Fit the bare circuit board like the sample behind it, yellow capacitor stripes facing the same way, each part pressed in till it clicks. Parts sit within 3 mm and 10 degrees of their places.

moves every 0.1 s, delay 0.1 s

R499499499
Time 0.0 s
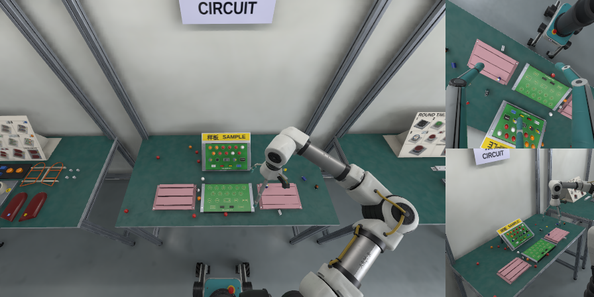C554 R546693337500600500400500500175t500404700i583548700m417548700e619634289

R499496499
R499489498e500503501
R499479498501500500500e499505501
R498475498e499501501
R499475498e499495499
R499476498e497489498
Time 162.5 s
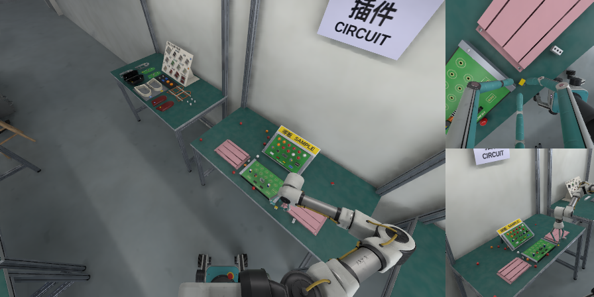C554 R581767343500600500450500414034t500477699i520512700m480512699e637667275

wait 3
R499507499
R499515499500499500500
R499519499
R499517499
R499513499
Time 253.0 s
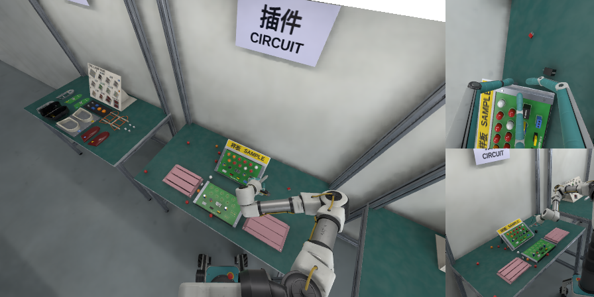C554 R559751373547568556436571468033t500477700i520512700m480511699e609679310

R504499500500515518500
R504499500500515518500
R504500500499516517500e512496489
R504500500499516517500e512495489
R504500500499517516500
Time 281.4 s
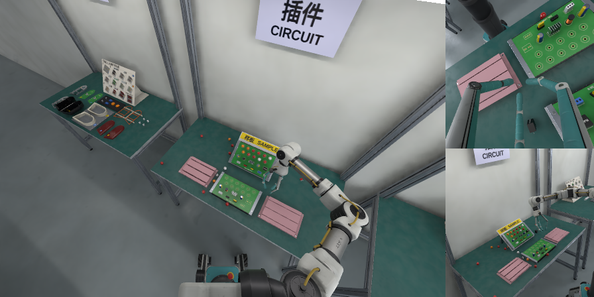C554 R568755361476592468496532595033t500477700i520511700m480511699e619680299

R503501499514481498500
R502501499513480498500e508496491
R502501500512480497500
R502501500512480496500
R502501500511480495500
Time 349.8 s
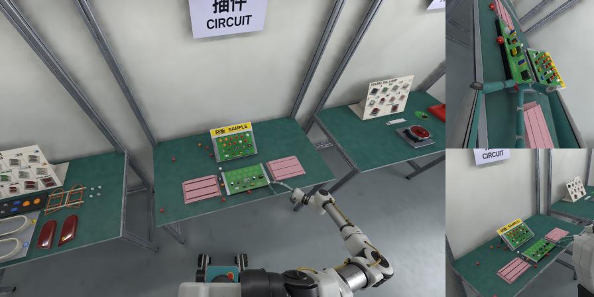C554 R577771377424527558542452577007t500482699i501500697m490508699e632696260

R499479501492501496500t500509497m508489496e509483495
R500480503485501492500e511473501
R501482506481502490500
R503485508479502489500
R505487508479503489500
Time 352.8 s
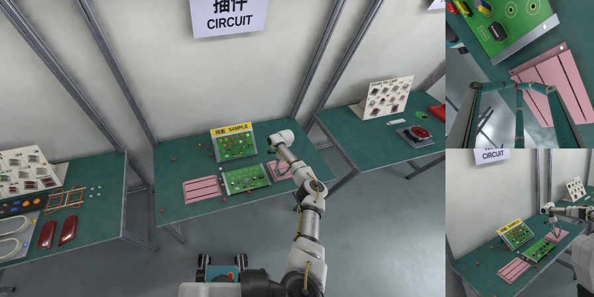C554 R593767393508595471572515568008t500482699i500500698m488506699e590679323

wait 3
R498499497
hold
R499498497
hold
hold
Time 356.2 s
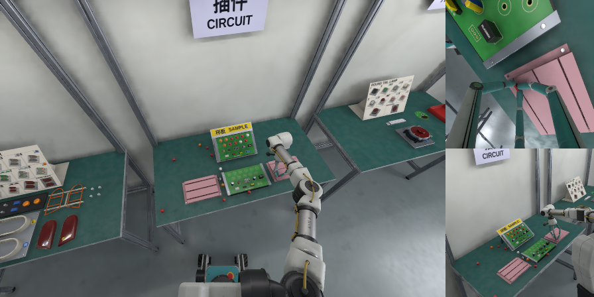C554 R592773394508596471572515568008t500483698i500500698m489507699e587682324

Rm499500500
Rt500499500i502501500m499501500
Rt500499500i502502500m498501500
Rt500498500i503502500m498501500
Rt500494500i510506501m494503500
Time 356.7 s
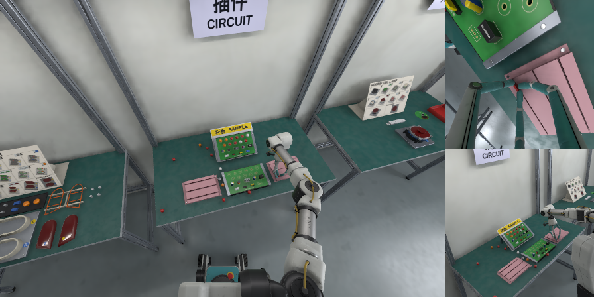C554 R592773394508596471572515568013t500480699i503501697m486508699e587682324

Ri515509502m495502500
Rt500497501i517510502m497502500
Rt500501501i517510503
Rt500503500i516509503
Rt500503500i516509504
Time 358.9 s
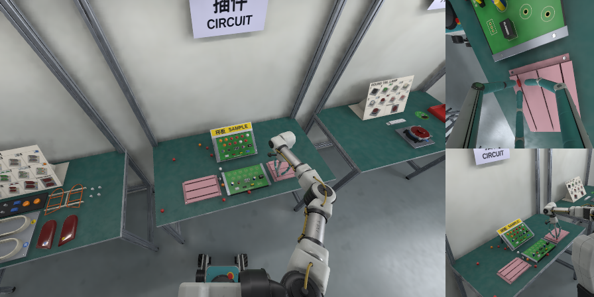C554 R592768393506597478554515583021t500484699i516509699m486508699e598679318

R499497495504478506500t500498501m497501501
R499497495504479505500m495503502
R499497496505479505500
R500497496506479504500
R500498496506479504500
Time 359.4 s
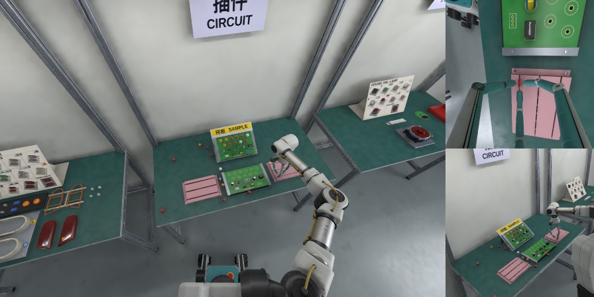C554 R592767392504599487522512597019t500484699i514508699m486508700e607678312

R499498496505478504500
R499498496505478503500
R499498496505479503500
R499499496506480502500
R499499496505484502500
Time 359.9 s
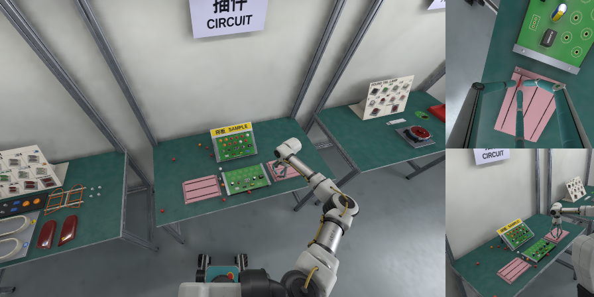C554 R592767392501600496489504599019t500484699i514508699m486508700e613678306

hold
hold
R499499499500499500500
hold
hold
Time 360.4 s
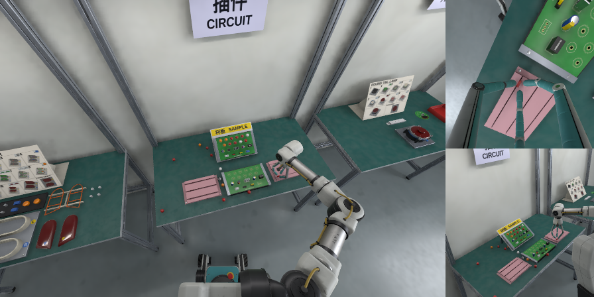C554 R592767391500600500475500597019t500484699i514508699m486508700e616678303

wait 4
R500498500
hold
hold
hold
R499503500
R500508501e496501504
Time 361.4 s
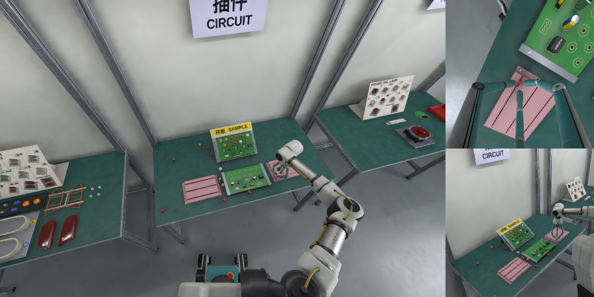C554 R592767392500600500475500597019t500484699i514508699m486508700e616678303

R500512500
R500511500
hold
R499502499
hold
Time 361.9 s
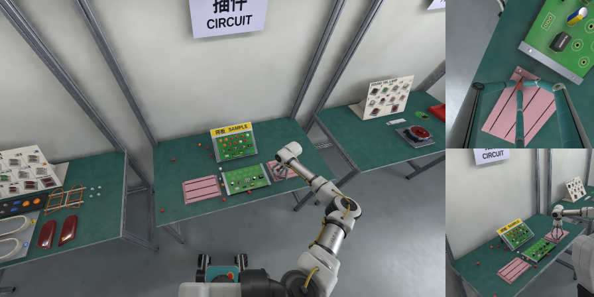C554 R592771392500600500475500597019t500484699i514508699m486508700e615679304

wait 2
Rt500503500i498499500m503498500
Rt500505500i496498500m505497500
Rt500505500
Rt500505500i496498500m505497500
Rt500505500i496497500m505497500
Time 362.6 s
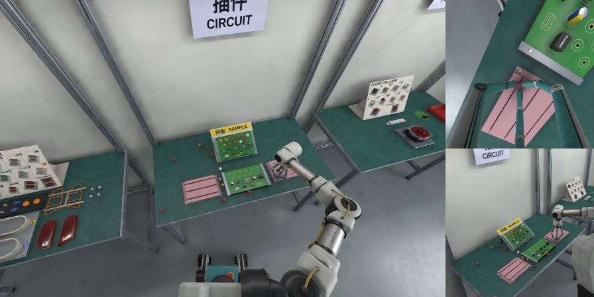C554 R592772392500600500475500597010t500489700i510506699m490506700e615679304

Rt500500499i496497500m501499500
Rt500499500i496497500
R499499499i495497499
Rt500506498i496497498m507495497
Rt500516494i486491493m519489492
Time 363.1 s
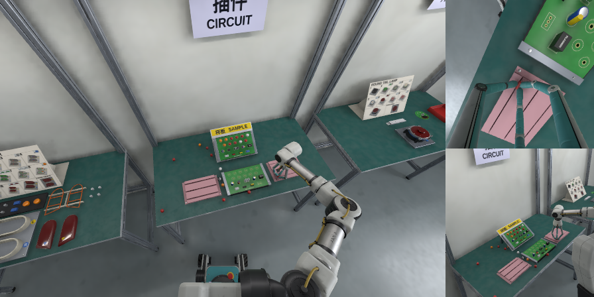C554 R592772392500600500475500597006t500488700i505504700m492505700e615679304

Rt500524490i477485487m528484486
Rt500525489i473483485m527483485
Ri472483484m528482484
Rt500523490
hold
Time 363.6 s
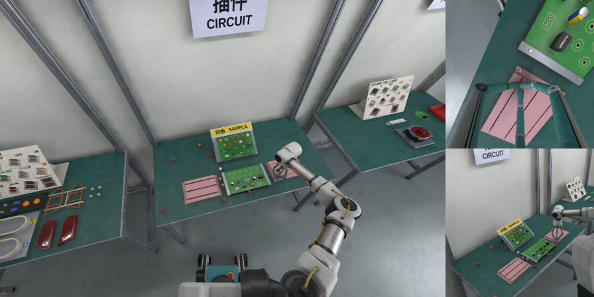C554 R592772392500600500475500597000t500491698i504504698m496504699e615679304

hold
R499489499
R496479498
R484470494
R469468489
R454471484
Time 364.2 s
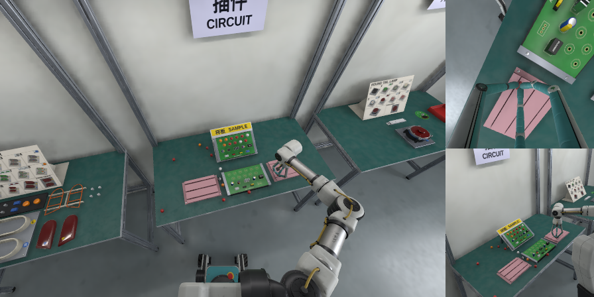C554 R589765391500600500475500597000t500491698i504504698m496504699e616677304

R445477481
R439483479e494498507
R438487478e491499510
R437491478e488501512
R438494478
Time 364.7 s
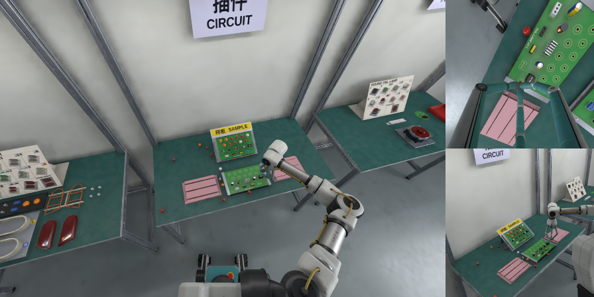C554 R565757383500600501475499597000t500491698i504504698m496504699e615675305

R439497479
R442500480
R448504481
R456508484
R469512489
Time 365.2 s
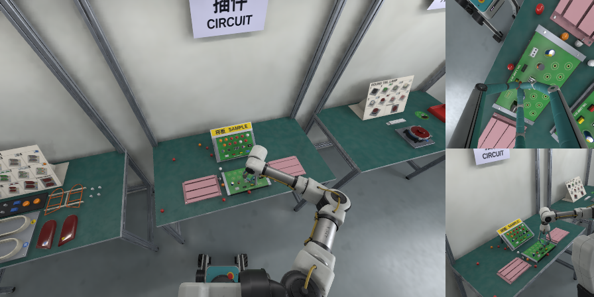C554 R540757375500600500475500597000t500491698i504504698m496504699e608679311

R481514493
R491511496
hold
hold
hold
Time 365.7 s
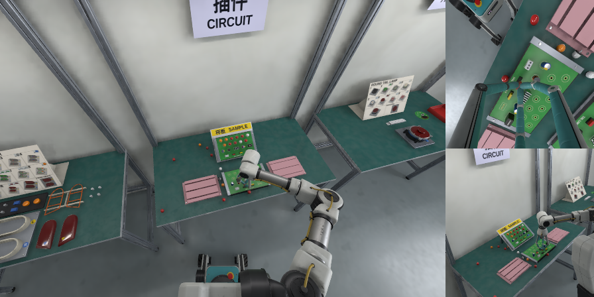C554 R534762372500600500475500597000t500491698i504504698m496504699e604682313

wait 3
R499504499
R499509499e499502500
R500512499e498502501
R500511500500500499500
R499508499
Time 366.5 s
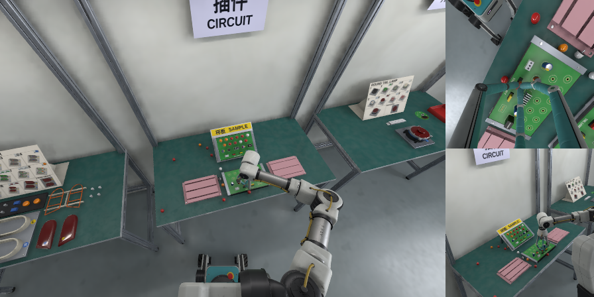C554 R534764372500600500475500597000t500491698i504504698m496504699e604683313

R499506499
R499504499
R500503499
R499503499
R499504499
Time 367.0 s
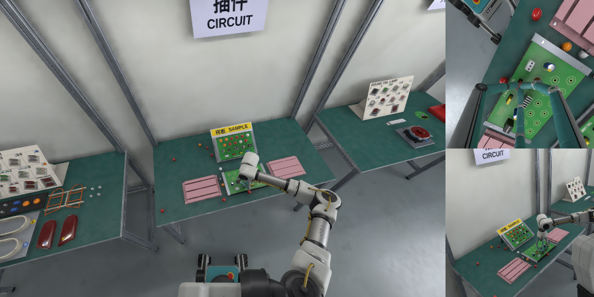C554 R534767373501600500475500597000t500491698i504504698m496504699e603684314

R499505499
R500505498
R500505498
hold
Rt500522491
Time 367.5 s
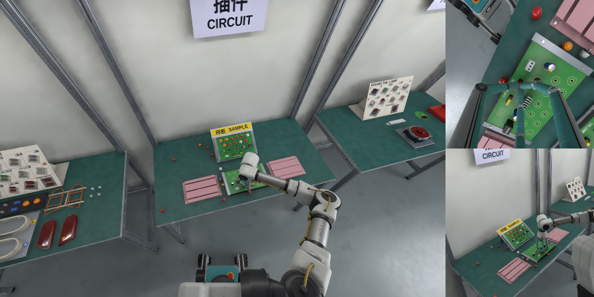C554 R534768373501600500475500597000t500492698i504504698m496504699e603684314

hold
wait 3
R499505498
R499506498
R499507498
R499508498
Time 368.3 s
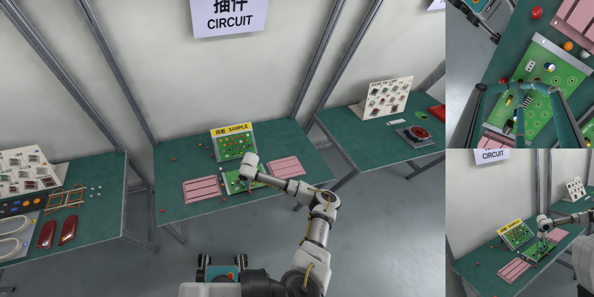C554 R534768373501600500475500597000t500492698i504504698m496504698e603685314

hold
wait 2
R500506498
hold
hold
R500503499
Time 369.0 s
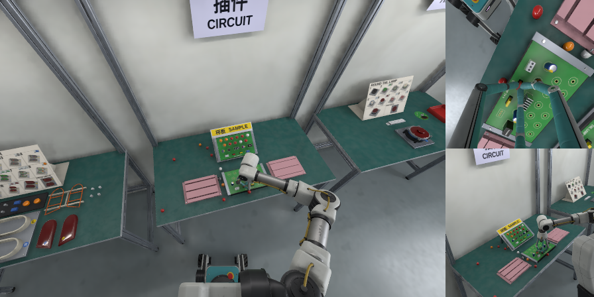C554 R534769373501600501475500597000t500492698i504504698m496504698e603685314

R500501499
R500500499
R499499498i474483485m527482485
R499498498t500515494i482487490m519487490
Rt500503499i498497497m503496497
Rt500494502i509503501m491503501
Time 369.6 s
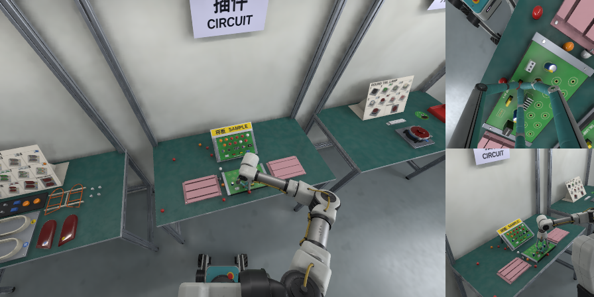C554 R534769373501600500475500597001t500491698i504504698m496504699e603685313

Rt500492502i510503501m490503501
Rt500492502i509503502
R500499499t500497500m495502501
Ri501501500
Rm500501500
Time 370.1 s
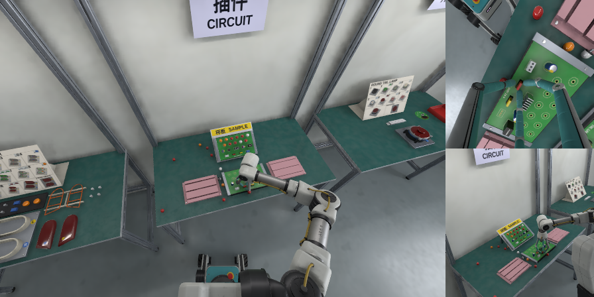C554 R534769372501600500475500597020t500483700i514508700m486508700e603685313

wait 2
R499494499
R499489499
R499483499
R498478499t500497500i503501500m497501500
R494471497500498500500t500495500i504502500m496502500
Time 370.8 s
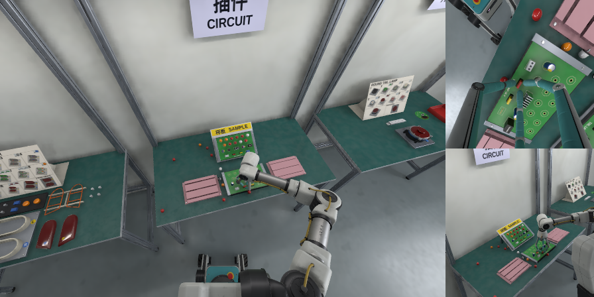C554 R534766372501600500475500597019t500484699i514508699m486509700e603684313

R487466492500496500500t500496500m496502500
R473469483500494500500
R459477475500492500500e487492512
R450488469499490500500e480499514
R447496468499490500500e476504514
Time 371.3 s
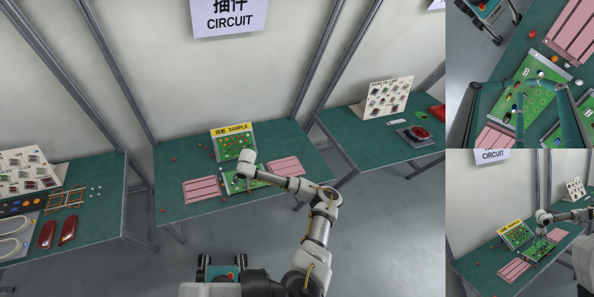C554 R526754368500600501468500595028t500479699i518510699m482511700e601680316

R448505468499490500500e473510513
R451511469500491500500
R459517474500491500500
R469521480500493500500
R481522488500495501500
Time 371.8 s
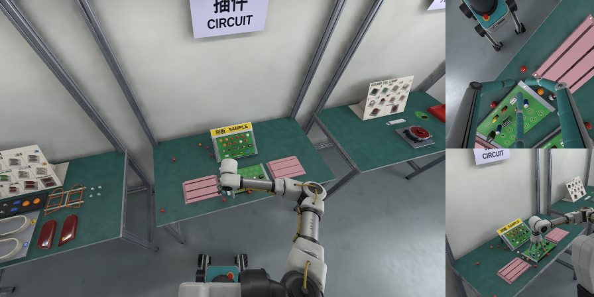C554 R505757355501600500455500589029t500479699i518510699m482511700e590683322

R491521494500497501500
R497513498
hold
hold
hold
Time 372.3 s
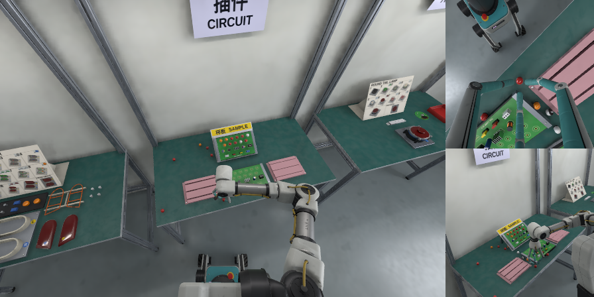C554 R500764352500600500450500587029t500479699i518510699m482511700e587688322

hold
R499499499
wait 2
R499503499
R499507498
R499511498500500499500
R499512499
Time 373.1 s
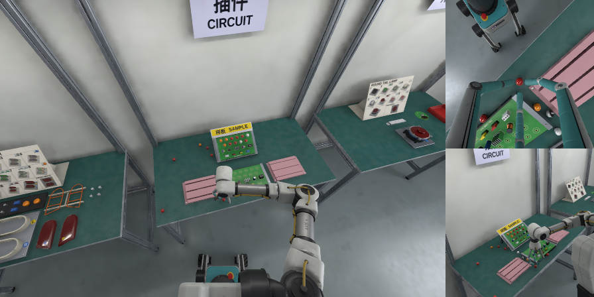C554 R500766352500600500450500587029t500479699i518510699m482511700e587689322

R499513499
R499513499
R499512499
R499510499
R499506500
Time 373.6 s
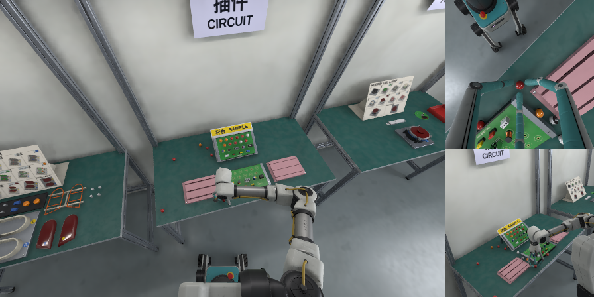C554 R500772352501600500450501587029t500479699i518510699m482511700e586692321

hold
R499500499
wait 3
Rt500503500i498499500m503498500
Rt500505500i496498500m505497500
Rt500505500
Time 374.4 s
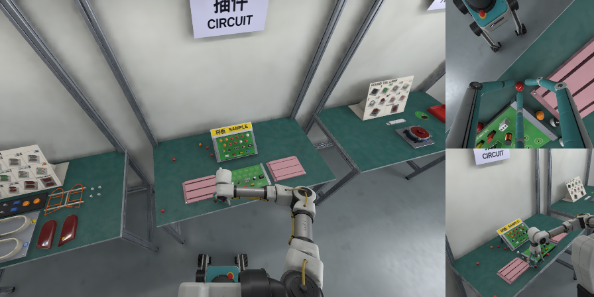C554 R500773352501600500450500587026t500481699i517510699m483510700e586692320

Rt500505500i496498500m505497500
Rt500505500i496498500m505497500
Rt500505500i496498500m505497500
Rt500506497i492495497m509495496
Rt500518492i477486489m524486488
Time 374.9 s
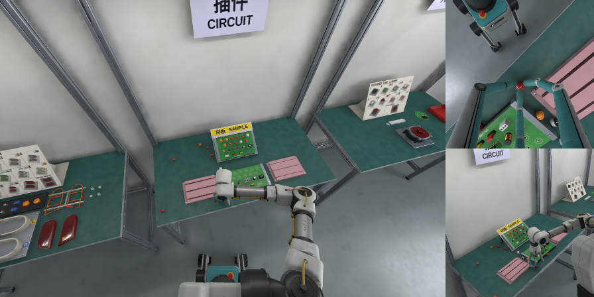C554 R500773352501600500450500587016t500486700i513508700m488507701e586692321

Rt500530486i462478479m538477478
Rt500532485i459477476m541476475
hold
hold
R500490500t500529487
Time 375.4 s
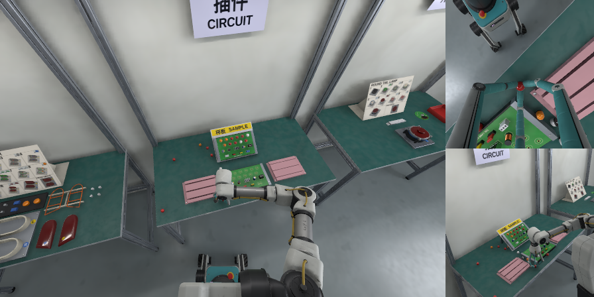C554 R500773352501600500450500587012t500489697i512508699m490507699e586692320

R501480502501500500500i460476476m540475475
R506469511e509481504
R513465521501500501500
R520465534501500501500
R525469542501500501500
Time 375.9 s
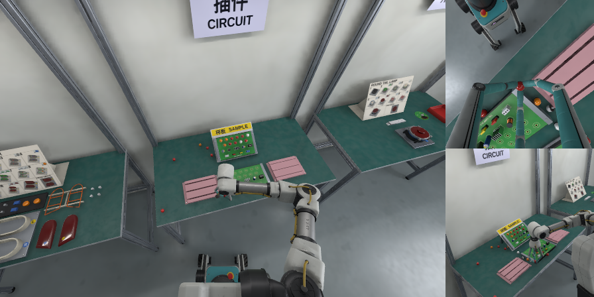C554 R503763357500600501450499587012t500489697i512507699m490507699e588687322

R529476548502500501500t500526489i463479479m537477478
R530481550t500519493i470483485m529481485
R531487551502500501500
R531491552e501488503
R531497551502500500500t500520493e499491503
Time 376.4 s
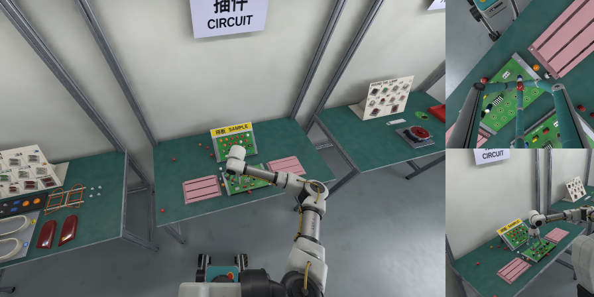C554 R516755378498600503450497587013t500488698i512507699m489507699e592680322

R529501549503500500500e496494504
R524508541e494500503
R519513533502500501500t500524491i467481483m533480482e493503502
R512516521502500501500t500527489i463479480m537478479
R507517511
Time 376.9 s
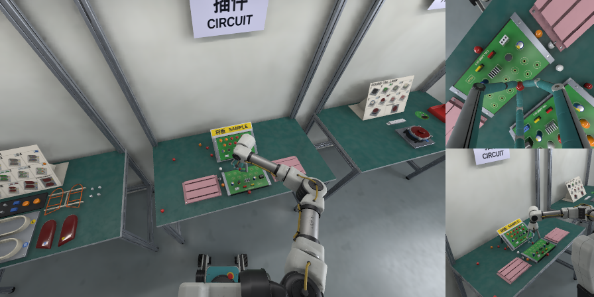C554 R527757397497600505450494587013t500488698i512507699m489507699e589678324

R502512503
Ri463479479
R499500499
hold
hold
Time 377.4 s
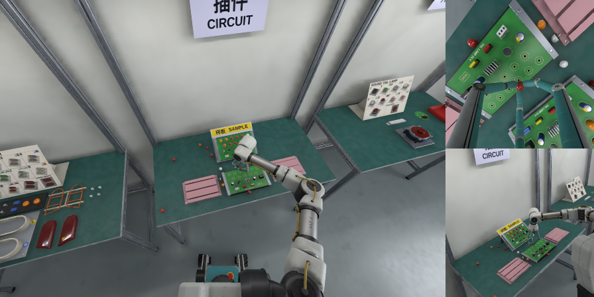C554 R529762400496600506450493586013t500488698i512507699m489507699e588680323

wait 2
R499505499t500520493i471484486m530483485
R500512499
R500516499i471484485
R500515499m530482484
R499511499
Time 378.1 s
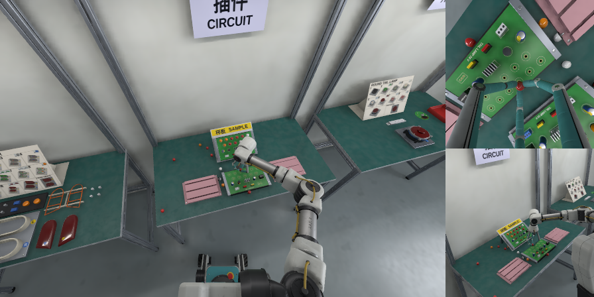C554 R529765400496600506450493586013t500488698i512507699m489507699e588682323

R499507499
R499504499
hold
R499502499
R499501499
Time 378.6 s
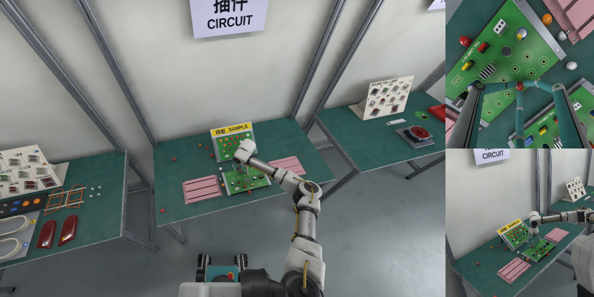C554 R529769399497600506450493586013t500487698i512507699m489506699e587684323

hold
hold
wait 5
R499501498
R499504498
R499506498
